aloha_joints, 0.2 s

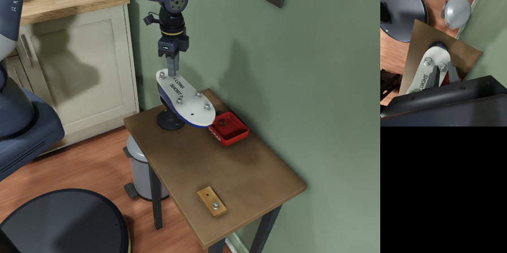R joints 30 40 82 0 57 42, 480 -239 192, 1 -1 -100, 95 32 0, 23. Torso joints 544. Camera -147 -753 752, 58 41 -71, 60 -80 3
[0.515, 0.696, 1.430, -0.007, 1.003, 0.729, 0.21, 0.544]

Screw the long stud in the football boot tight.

[0.516, 0.698, 1.425, -0.005, 1.013, 0.266, 0.21, 0.544]
